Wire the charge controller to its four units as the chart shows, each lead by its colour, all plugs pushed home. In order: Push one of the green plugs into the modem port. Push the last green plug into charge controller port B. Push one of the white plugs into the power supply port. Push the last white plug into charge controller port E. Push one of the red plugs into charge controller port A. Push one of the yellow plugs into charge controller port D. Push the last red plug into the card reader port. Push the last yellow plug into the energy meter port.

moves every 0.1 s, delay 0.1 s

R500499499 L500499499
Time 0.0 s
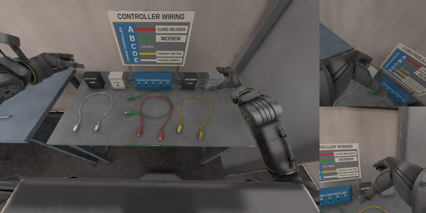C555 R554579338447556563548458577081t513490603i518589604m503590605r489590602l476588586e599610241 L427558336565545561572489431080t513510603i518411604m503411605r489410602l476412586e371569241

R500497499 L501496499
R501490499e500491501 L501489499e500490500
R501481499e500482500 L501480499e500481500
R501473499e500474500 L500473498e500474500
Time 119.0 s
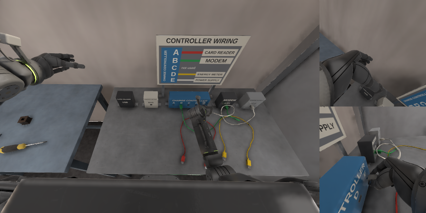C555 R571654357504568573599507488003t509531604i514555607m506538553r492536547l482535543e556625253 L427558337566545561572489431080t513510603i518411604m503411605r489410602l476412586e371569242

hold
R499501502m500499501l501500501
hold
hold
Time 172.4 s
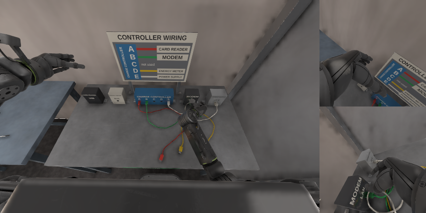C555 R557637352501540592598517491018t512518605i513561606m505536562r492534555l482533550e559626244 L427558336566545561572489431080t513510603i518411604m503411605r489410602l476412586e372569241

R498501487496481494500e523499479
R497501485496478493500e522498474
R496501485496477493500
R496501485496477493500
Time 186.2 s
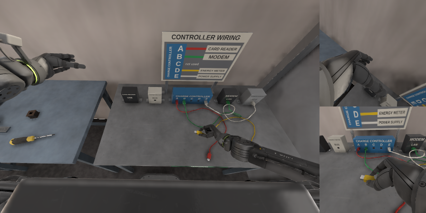C555 R554647308436576514528505596004t513528604i513551605m506538553r491536547l482535543e624575236 L428558337566545561572489431080t513510603i518411604m503411605r489410602l476412586e372568242

hold
hold
hold
hold
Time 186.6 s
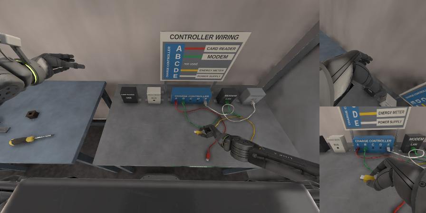C555 R554647308436575514528505596004t513528604i513551605m506538553r491536547l482535543e624575236 L427558337566545561572489431080t513510603i518411604m503411605r489410602l476412586e371569242

hold
hold
hold
hold
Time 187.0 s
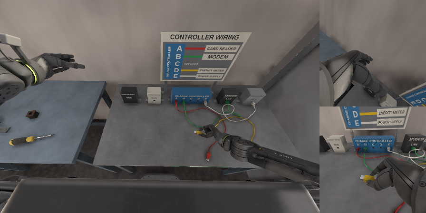C555 R554647308436575514528505596004t513528604i513551605m506538553r491536547l482535543e623575236 L427558337565545561572489431080t513510603i518411604m503411605r489410602l476412586e371569241

R500499500500501500500
R501499504500504500500
R503498509500509500500
R505498516500515500500
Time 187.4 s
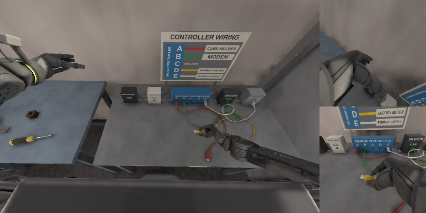C555 R554647310437575517531505595004t513528604i513551605m506538553r491536547l482535543e623576236 L427558337565545561572489431080t513510603i518411604m503411605r489410602l476412586e371569242

R506498522500520500500
R506499525500523500500
R506499527500524500500
R506500527501524500500
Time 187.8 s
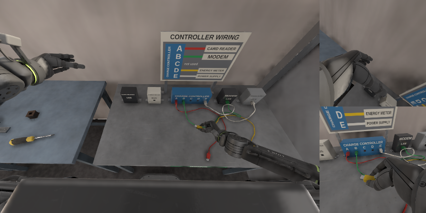C555 R556646318442575531552506585004t513528604i513551605m506538553r491536547l482535543e620584237 L427558337565545561572489431080t513510603i518411604m503411605r489410602l476412586e371569242

R506500527501525500500
R506500527500525499500
R507500527500525499500e477533513
R506501527500525500500e474532516
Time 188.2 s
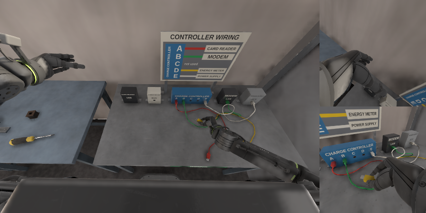C555 R559647328453576545573505568004t513528604i513551605m506538553r491536547l482535543e613594240 L427558337565545561572489431080t513510603i518411604m503411605r489410602l476412586e371569242

R506501528500525500500
R506502528500525500500
R505502528500525500500
R505503527500524499500
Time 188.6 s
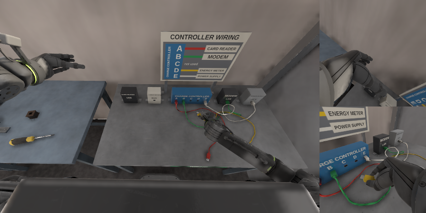C555 R561647337467575557589506545004t513528604i513551605m506538553r491536547l482535543e604605245 L427558336565545561572489431080t513510603i518411604m503411605r489410602l476412586e371569241

R504503528501524499500e458529522
R503503529501524500500t503524490i505475488r500501500e446534517
R503503529501525500500e425542509
R504506528500525500500e413540508
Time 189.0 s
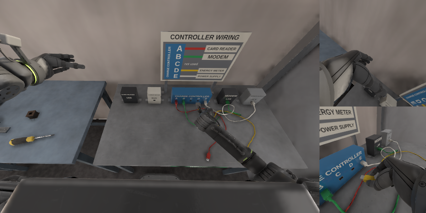C555 R563648348483575564598505520004t513528604i513551605m506538553r491536547l482535543e588615251 L427558336565545561572489431080t513510603i518411604m503411605r489410602l476412586e371569241

R504510525499525500500e413530512
R503512521499522500500e429516518
R501512518500518499500e447506520
R500510515500511499500e464501518
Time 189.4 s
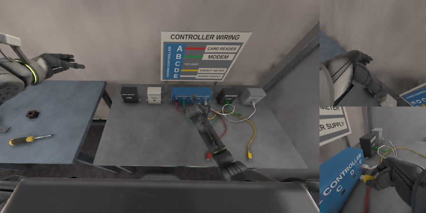C555 R565651355499576565600506495004t513528604i513551605m506538553r491536547l482535543e564623256 L427558336565545561572489431080t513510603i518411604m503411605r489410602l476412586e372569241

R500508513e477499514
R501505508e487499508
hold
hold
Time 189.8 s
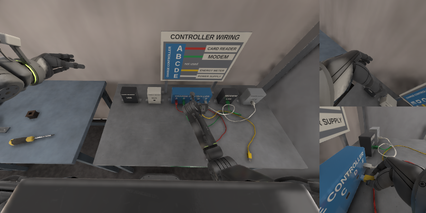C555 R565654359503576565599505490004t513528604i513551605m506538553r491536547l482535543e558622259 L427558336565545561572489431080t513510603i518411604m503411605r489410602l476412586e371569241

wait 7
R502500499
hold
hold
hold
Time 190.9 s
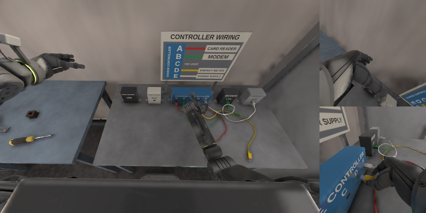C555 R565654359503576565599505490004t513528604i513551605m506538553r491536547l482535543e558622259 L427558336566545561572489431080t513510603i518411604m503411605r489410602l476412586e371569241

R502500502502498501500
R502501505503496501500
R503501506
R502500504
R501500503
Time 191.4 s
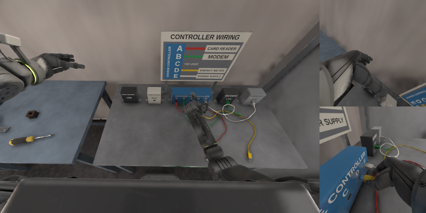C555 R565654361500574567600506493004t513528604i513551605m506538553r491536547l482535543e559622259 L427558336566545561572489431080t513510603i518411604m503411605r489410602l476412586e371569241

R500500502
R500500502
R500499501
R499499501501501501500
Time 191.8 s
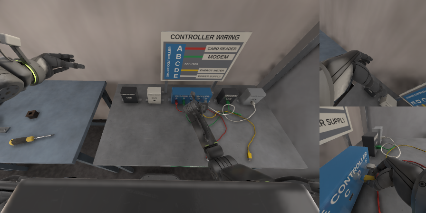C555 R565654362500574567600506493004t513528604i513551605m506538553r491536547l482535543e559622260 L427558336566545561572489431080t513510603i518411604m503411605r489410602l476412586e372569241

R499500502501501502500
R499500504500502502500
R500500505500503503500
R500499506
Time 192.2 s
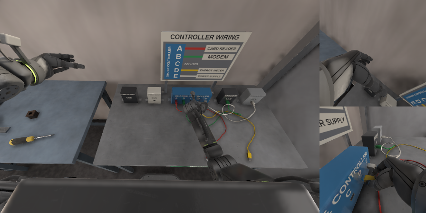C555 R565654362500574567599507492004t512528604i513551605m506538553r491536547l482535543e558622262 L427558336566545561572489431080t513510603i518411604m503411605r489410602l476412586e371569242

hold
hold
hold
R500500502
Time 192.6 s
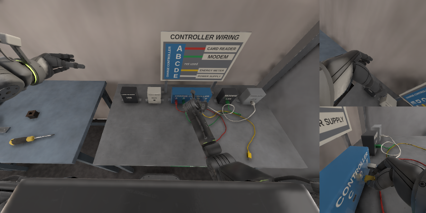C555 R565654363500574567599509490004t512528604i513551605m506538553r491536547l482535543e557621263 L427558337566545561572489431080t513510603i518411604m503411605r489410602l476412586e371569242

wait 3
R500499503t506530485i507468482
Rt506532484i507467481
R500498505
R499499506t507532484
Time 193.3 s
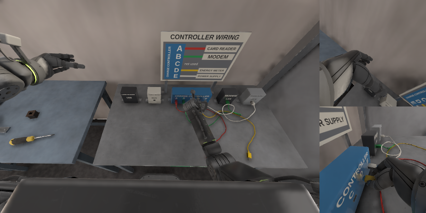C555 R565654364500574567599509490004t511528604i513551605m506538553r491536547l482535543e557621263 L427558337566545561572489431080t513510603i518411604m503411605r489410602l476412586e371569242

R499500506501500501500
R499502507
R499502507
R499502507
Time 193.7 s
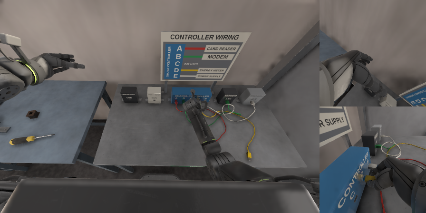C555 R565654365500574568599509489003t510528604i513551605m506538553r491536547l482535543e557621264 L427558337566544561572489431080t513510603i518411604m503411605r489410602l476412586e371569242

R498501507
R498500507
R499500507
Rt510531484
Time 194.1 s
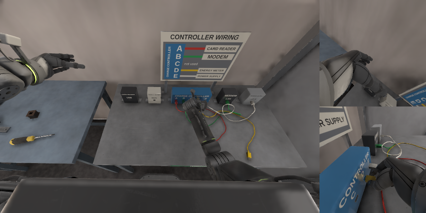C555 R564654365500574568599509489003t510529604i513551605m506538553r491536547l482535543e557621265 L427558337566544561572489431080t513510603i518411604m503411605r489410602l476412586e371569242

hold
hold
R498501506508499500500t511533482i508465479
R498502506516499500500
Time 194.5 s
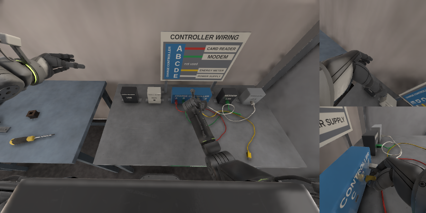C555 R565654365500573568599509489003t510529604i513551605m506538553r491536547l482535543e557621265 L427558337566544561572489431080t513510603i518411604m503411605r489410602l476412586e371569243

R498503506522499500500
R498503506525499500500t507534481i508464478
R498503507526499500500e505503489
R497503507525499500500
